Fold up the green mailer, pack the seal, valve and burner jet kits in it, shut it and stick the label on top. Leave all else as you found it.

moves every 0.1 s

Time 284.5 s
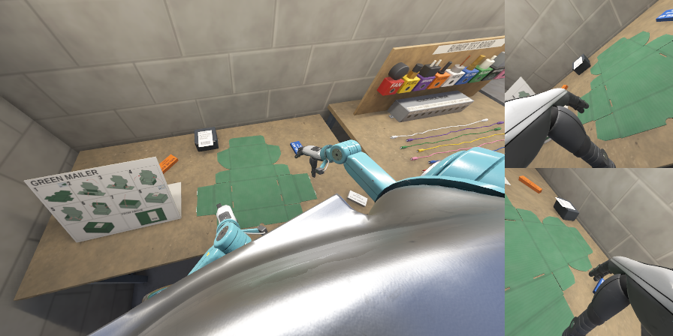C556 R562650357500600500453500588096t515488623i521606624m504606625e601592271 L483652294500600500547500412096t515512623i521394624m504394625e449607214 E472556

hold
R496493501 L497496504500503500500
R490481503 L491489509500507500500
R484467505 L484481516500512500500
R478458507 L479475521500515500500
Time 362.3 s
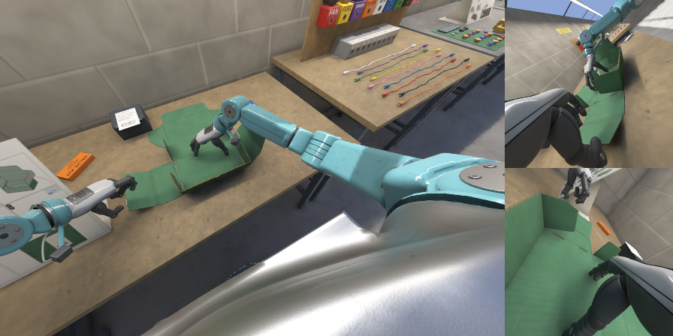C556 R463623353497600501400497499096t516487622i522606624m504607625e549580318 L411614300513594531457533416030t517484607i516422607m506456574e388574197 E472556

L485532493509500496500
L496526499507500497500
L505516504504500498500
L513508509502500499500
L518503511
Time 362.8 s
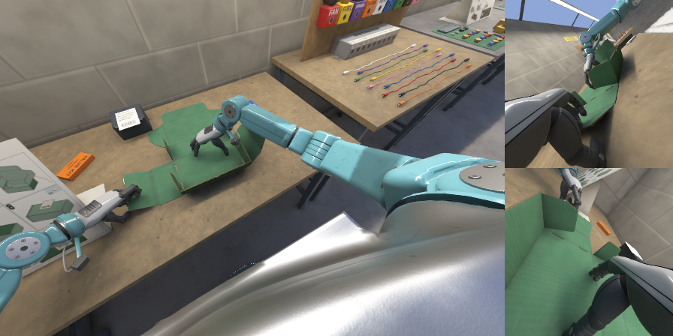C556 R463623353497600501400497500096t516487622i522606624m504605625e549580318 L412623301517590539459543420030t516484607i516422607m506456574e393580194 E472556

L519489511500502500500
L517473510500503500500
Rt499505500 L516463510499503501500
Rm501486502 L519461512498502501500
Rt498505501m501488503 L525462516497500501500
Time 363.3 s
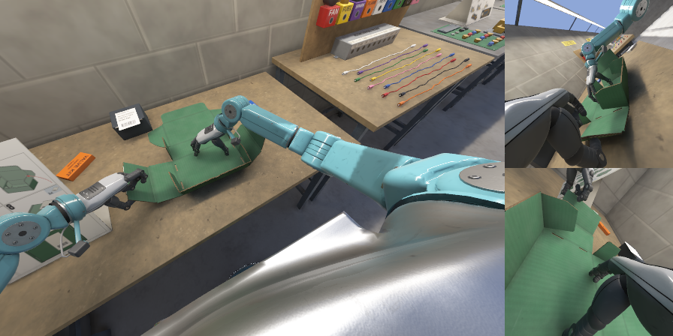C556 R464623353496600501400496500096t516488621i522606624m504602625e549580318 L421609306517591538455541421030t516484607i516422607m506456574e390577199 E472556

Rt498505501m501489503 L532463519
Rm501490503 L538467522498500501500
Rm501492503 L542474525498500501500
Rm501493503 L545484526497500501500
L546493527t500499499
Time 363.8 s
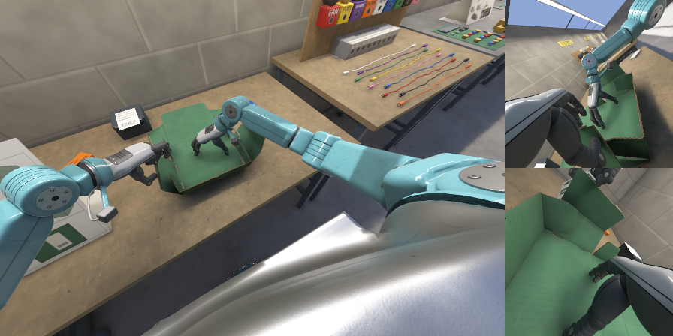C556 R464623353496600501400496500096t516488622i522606624m504602626e549580318 L441594317515593534454537419030t516484607i516422607m506456574e395580219 E472556

Rm501494502 L544503526498500500500
Rm501495502 L540510523
L527511516
Rm501496501 L511506508
Rm501497501 Lt501501500
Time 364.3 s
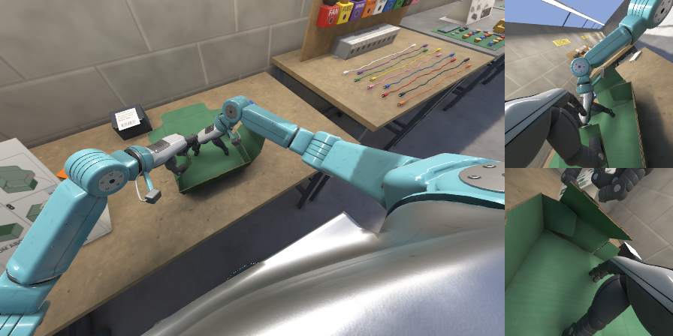C556 R464623353496600501400496500096t516489622i522606624m504603626e550580318 L458596325515593533454536418029t516483607i516422607m506456574e405585232 E472556

Rm501498501
L499502502
Rm501499501
Rm501500501
Rm501500502 L499503502t501501500
Rm501501502
Lt500502500
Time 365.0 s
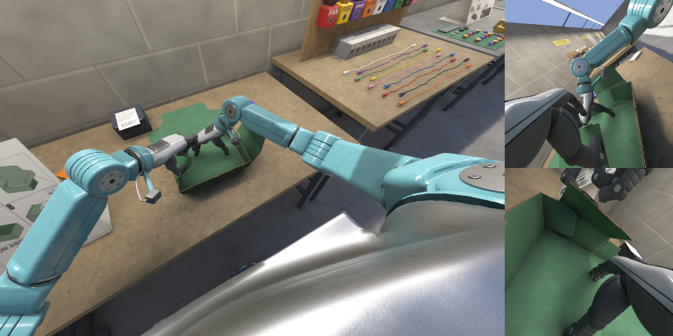C556 R464623353497600501400497500096t516490622i522606624m504604625e549580318 L457596326515593533454536419029t516483607i516422607m506456574e405585232 E472556

Rt497503500m501502502
hold
Rm501503501
hold
Rm500504501
hold
Rm500504501
Rm500505500
hold
Rm500506500 Lt500500499
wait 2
Rm501507500
Lt500501500
hold
Rm500508500
hold
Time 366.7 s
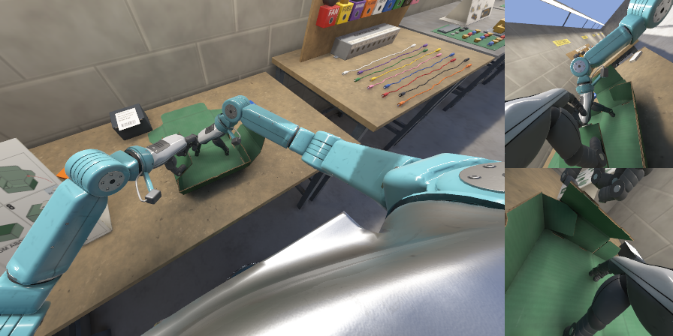C556 R464623353497600501400497500096t516491622i522606624m504605625e549580318 L457596326515593533454536419030t516484607i516422607m506456574e405585232 E472556

Rm500508500
Rm500509500
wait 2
Rt498502501m500509500
hold
Rm500505500
Rm500502500
Rm500501500 Lt499500500
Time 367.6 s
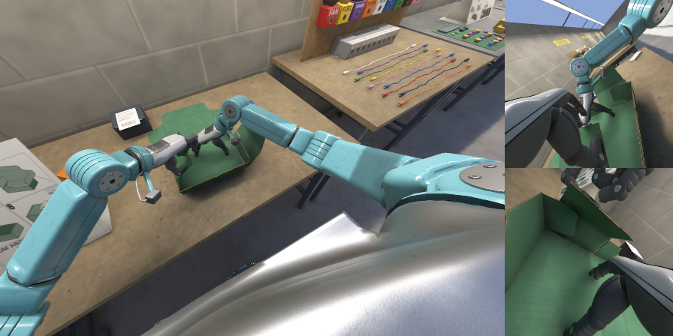C556 R464623353498600501400498500096t515490622i522606624m504612625e549580318 L457596326515593533454536419030t516484607i516422607m506456574e405585232 E472556

Rt499503500m500499500 Le506506499
Rm500498500 Le518515498
Rm500497501 Le527521498
Rm500496502 Lt501500500e531522499
Rm501495502 Le533520500
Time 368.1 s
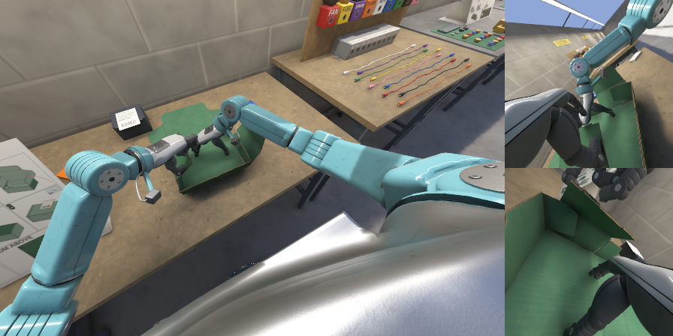C556 R464623353499600501400499500096t515490622i522606624m504612624e549580318 L457596326515593533454536419030t515484607i516422607m506456574e415592232 E472556

Rm501494502 Le527514500
Rm501493503
Rt499503501m500491503
hold
Rm500490503 Lt501500500
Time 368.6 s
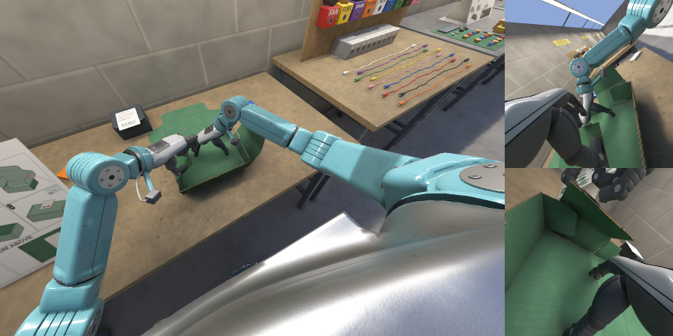C556 R464623353498600501400498500096t515488622i522606624m504610624e549580318 L457596326515593533454536419030t516484607i516422607m506456574e422596232 E472556

Rm501490503
Rm501489503
Rm501488503
Rt500504500
Rm501487503
Rm501486503
hold
Rm500485503 L497501501
Rm500484503 L482495493499501501500
L464488483497502502500
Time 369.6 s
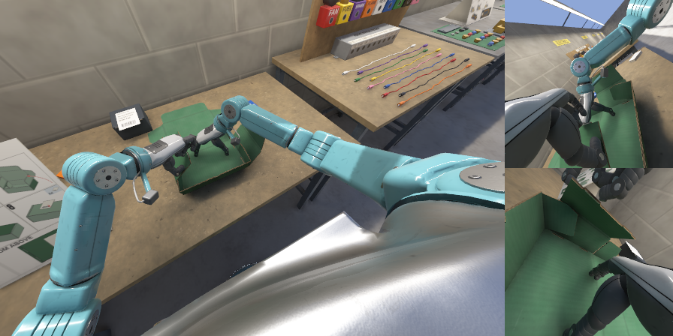C556 R464623353497600501400497500096t515488621i522606624m504610625e549580318 L456596325515593532454536419029t516484607i516422607m506456574e419595231 E472556

Rt500505501m501483503 L452487476
Rm501482503 L450491475e472493475
L453494477e477494474
Rm501481502 L458494483t499500500
L464495504498504503500
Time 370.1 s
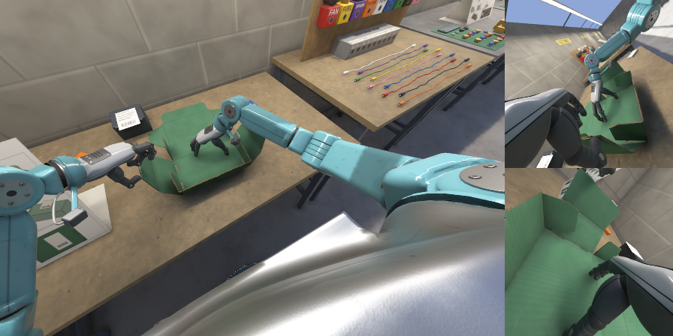C556 R464623353497600501400497499096t515487621i522606624m504610625e549580318 L433590312514594531452533419030t517484607i516422607m506456574e406590219 E472556

Rm501480502 L469495527497508507500
Rt500506502m501481503 L470495542496510509500
L472496546496510510500
L480500546495511511500
L491505546495511512500
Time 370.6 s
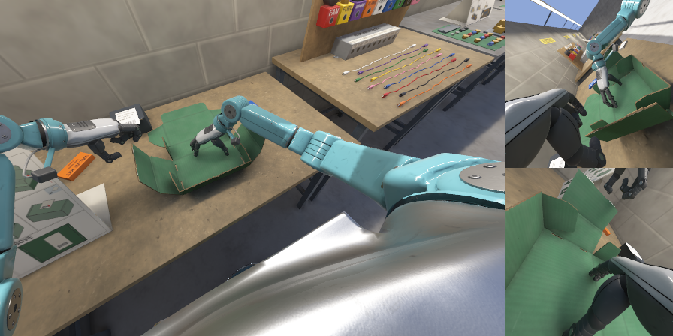C556 R463623353497600501400497500096t515487622i522606624m504605625e549580318 L416587330504597522435519427029t516484607i516422607m506456574e401575240 E472556

Rt500507501 L503511544494511513500
L512515540494510514500
Rt500506501m501484503 L517517537494509514500
L517517533494508513500
L513513526496507510500
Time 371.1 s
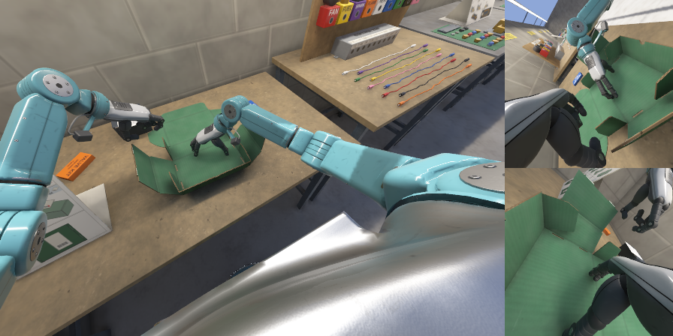C556 R464623353497600501400497499096t516487622i522606624m504606625e549580318 L420594349485598512421495439029t516484607i516422607m506456574e413559262 E472556

L509510519497505507500
Rt499505501m500484503 L504507511498502504500
hold
L499502502
hold
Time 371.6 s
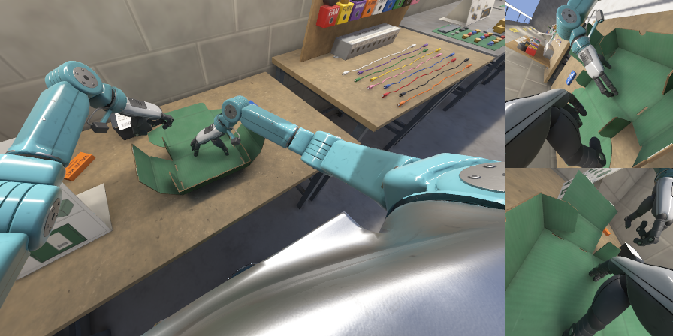C556 R464623353496600501400496499096t515487622i522606624m504606626e549580318 L423596354479597510419488443029t516484607i516422607m506456574e420552268 E472556

Rm501485502
hold
hold
hold
Rm501486502
hold
hold
hold
Rm500486501
hold
hold
Rm501487502
hold
hold
hold
Rm501487503
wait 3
Lt501501503i500497505m500500503
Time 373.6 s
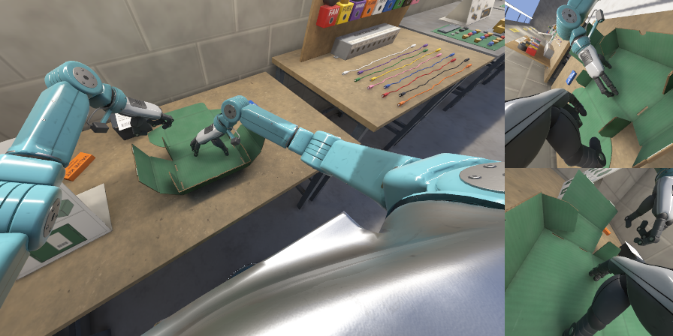C556 R464623353497600501400497500096t515488622i522606624m504606625e549580318 L423596354479597510419488443030t516484607i516422608m506456574e420553268 E472556

Lt502508511i500489513m499499518
Lt500517516i502479516m498480540
Lt498524512i504478510m498446545
Lt498520505i505488504m499447530
Lt500511500m500464509
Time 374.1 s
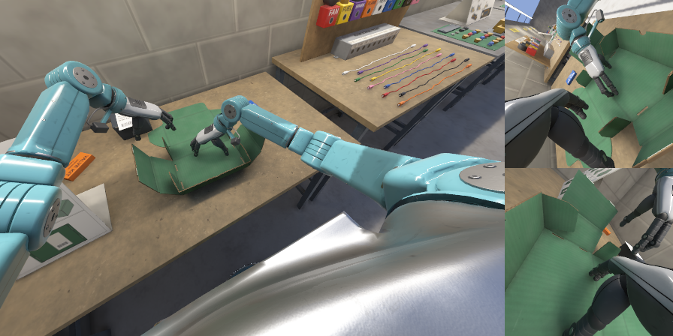C556 R464623353497600501400497500096t515488622i522606624m504606625e549580318 L423596354479597510419488443094t515510624i520396625m504407626e420553268 E472556

Lt500504499i502498500m500481500
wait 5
Rm500487503
hold
hold
Rt500505501 L500507502t500491502i500503501m500503500
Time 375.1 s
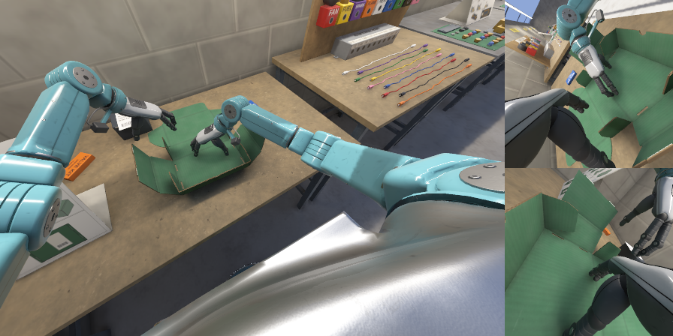C556 R464623353497600501400497499096t515488622i522606624m504606625e549580318 L423596354479597510419488443096t515512623i521394624m504394625e420553268 E472556

Rm501488503 L500513502t500486502i500508501m500509500
L500516502t500484501i500511501m500512500
L499516502t500488500i500512500m500512500
L499515502t500489500i500511500m500512500
L499515502t500488500i500511500m500512500
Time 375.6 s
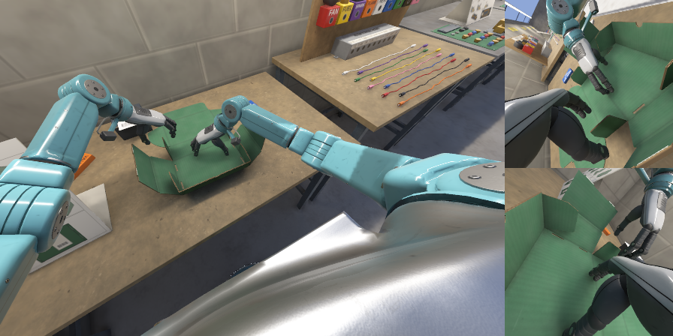C556 R464623353496600501400496500096t516488622i522606624m504606626e549580318 L423603354479597510419488443064t515491625i521412626m504412625e421555268 E472556

Rm500488502 L500515502t500485500i500511500m500512500
L500516501t500488500i500511500m500512500
L500515501t500491500i500512500m500512500
L499515501t500491500i500512500m500512500
L499514502t500492500i500512500m500512500
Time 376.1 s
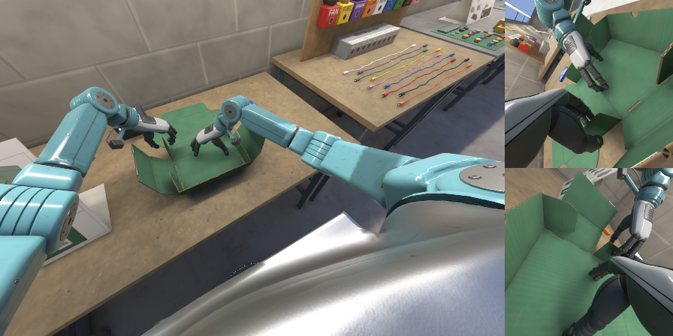C556 R464623353497600501400497499096t515488622i522606624m504606626e549580318 L423611353479597510419488443028t515474625i521430626m504431625e423556268 E472556

L499513502t500496499i500504499m500502500
L500509502t500499500i500503500m500501500
Lt500499499i500503499m500501499
Lt501491498i500508499m500505499
Rm501489501 Lt500501500i500501500m500501500
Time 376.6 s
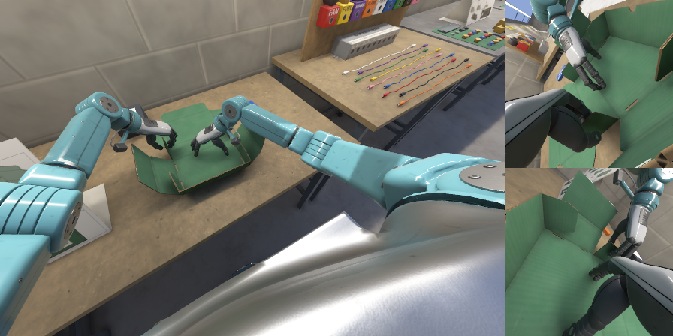C556 R464623353497600501400497499096t515488622i522606624m504606626e549580318 L423613354479597510419488443018t515469624i521438625m504435625e424557269 E472556

Lt500495499i500503499m500501500
Lt499503501i500498501
Lt500497500i500502500m500501500
Lt501493498i500505499m500503499
Rm500488503 Lt500502500i500498500m500501500
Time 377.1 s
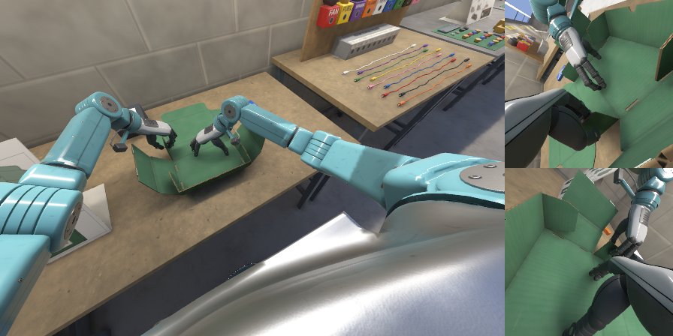C556 R464623353497600501400497500096t515488622i522606624m504606624e549580318 L423613354479597510419488443009t516464623i521442624m504437624e424557269 E472556

Lt500501501i500500501m500501501
Lt499501502i500502501m500503501
Lm500504500
Rm501488503 Lt500496500i500506500m500505500
Lt500495500i500505500m500505500
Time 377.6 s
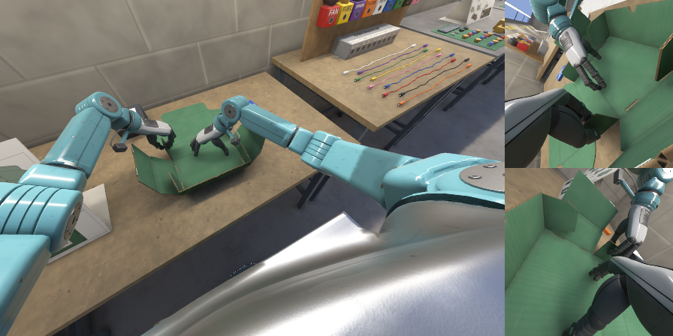C556 R464623353497600501400497499096t515488622i522606624m504606625e549580318 L423613354479597510419488443006t515464624i521444626m504442625e424557269 E472556

Lt500495500i500506500m500505500
Lt500495500m500505500
Lt500500499i500501500m500505500
Lt501491497i499506498m500502499
Lt502483493i499511495m500503497
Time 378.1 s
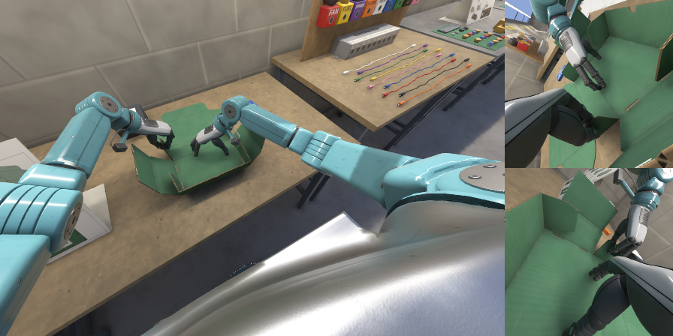C556 R464623353497600501400497500096t515488622i522606624m504606625e549580318 L423613354479597510419488443000t515462625i521448626m504446626e424557269 E472556

Lt502477491i499514494m501505496
hold
Li498514494m500506497
hold
hold
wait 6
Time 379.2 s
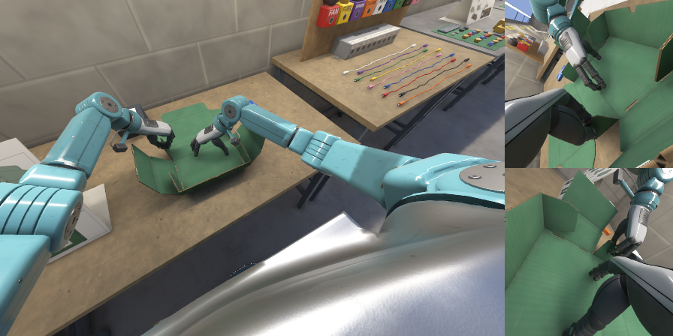C556 R464623353497600501400497500096t515488622i522606624m504606625e549580318 L423613353479597510419488443000t514460624i519448626m503446625e424557269 E472556

hold
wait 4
L500499500
Rm500489502 L501498498
L503496495
L505495491500500500500
